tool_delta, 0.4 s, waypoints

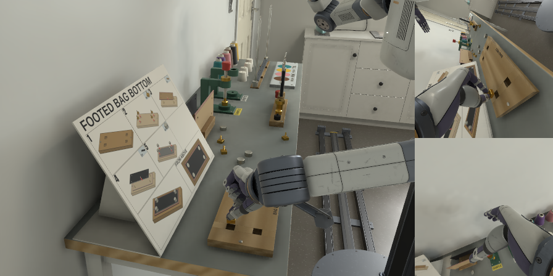R 119 56 1393, -53 57 -62, -71 11 70, 96, tips 15 -12 123, 21 106 124, 4 106 125, -13 107 122, -28 104 102. L 59 458 611, -50 84 21, -25 9 -96, 0, tips 15 -40 125, 16 -56 126, 6 -43 71, -10 -40 63, -21 -39 57. Base. Camera 515, 1 43 90, 100 -2 0

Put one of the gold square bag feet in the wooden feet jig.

R500500500500500500500 L503504509508518509500t500497499i500503499m500500501r500500501l500500500 B500500500
